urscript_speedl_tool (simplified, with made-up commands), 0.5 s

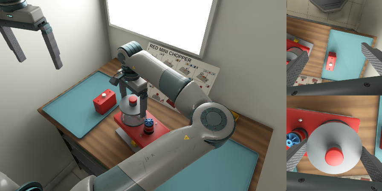R -43 600 535, 0 100 -1, -66 0 75, 118. L -332 342 497, 0 100 0, -96 0 27, 128. Camera 803, 0 71 71, 100 0 0

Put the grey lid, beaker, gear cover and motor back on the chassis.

right: speedl(in_tool([0.001, 0.001, 0.069, 0.00, -0.01, 0.02]), a=5)
right: rq_move(43)
left: speedl(in_tool([0.000, 0.000, 0.000, 0.00, 0.00, 0.00]), a=5)
left: rq_move(0)
